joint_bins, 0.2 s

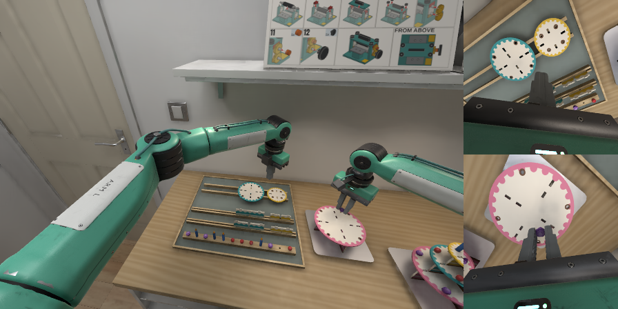R joints 83 52 -85 98 86 -91 91, 604 -304 119, -2 0 -100, 71 71 -1, 14. L joints 92 1 -93 57 93 -88 14, 703 -55 148, 0 0 -100, -65 -76 0, 0. Torso joints 660. Base. Camera 144 11 610, 82 13 -55, 15 -99 0

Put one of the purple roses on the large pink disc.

126 131 127 111 127 132 109 21 128 128 128 128 128 128 128 1 129 128 128 128
